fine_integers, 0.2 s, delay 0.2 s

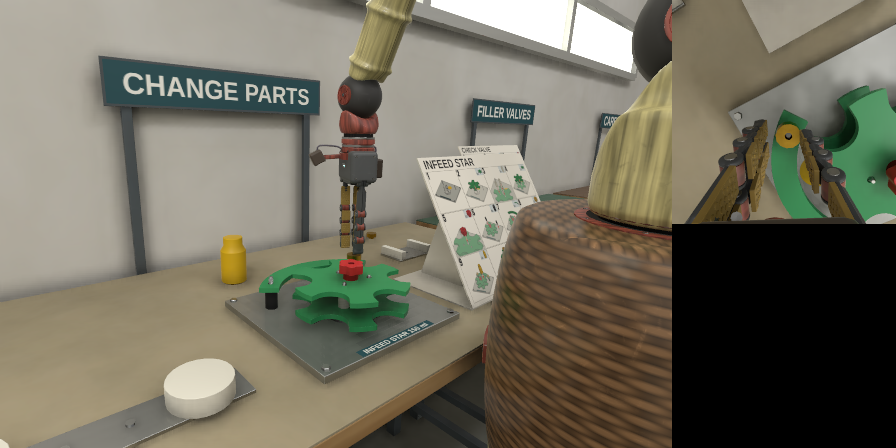R 477 -200 919, 0 0 -100, -65 76 0, 34. Base. Camera 182 525 1140, 41 -88 -23, -90 -43 2
47727,-20011,91929,-10806,29473,-30,3429,0,0,0

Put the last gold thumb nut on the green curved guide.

50339,-29346,92801,-17289,26186,7,5429,16,8,1
